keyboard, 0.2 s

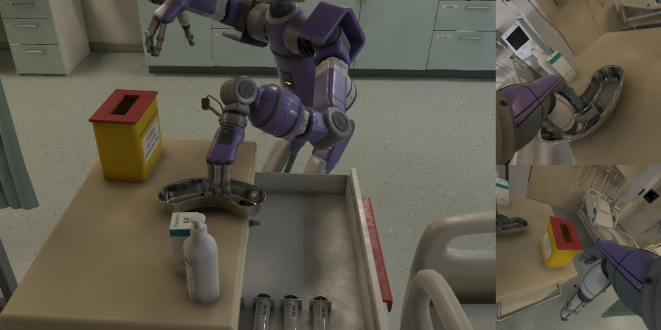R -206 447 1293, 0 100 0, -76 0 -65, 96, tips 15 -12 123, 21 106 124, 4 106 125, -13 107 122. L -76 656 934, -3 99 -10, 26 10 96, 22, tips 15 -28 124, 21 -65 125, 4 -66 125, -12 -66 122. Camera 851, -1 54 84, 100 1 0

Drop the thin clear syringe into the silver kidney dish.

L> r5 w1
